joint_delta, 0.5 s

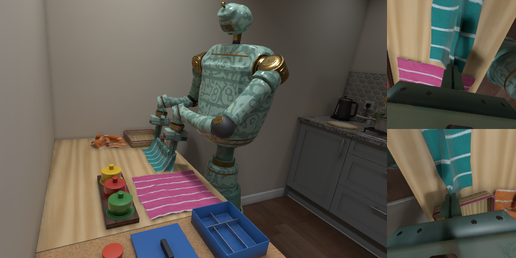R joints -21 34 -4 128 61 -111 -23, 258 -319 87, 13 -2 -99, 98 -14 13, 2. L joints 46 2 -89 94 73 -110 27, 298 -68 87, 12 -3 -99, -98 15 -12, 2. Torso joints 451. Base. Camera 854 856 537, -57 -78 -28, -82 56 10

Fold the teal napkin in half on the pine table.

R529542520564679335639498 L545498524551638410573498 B500500500
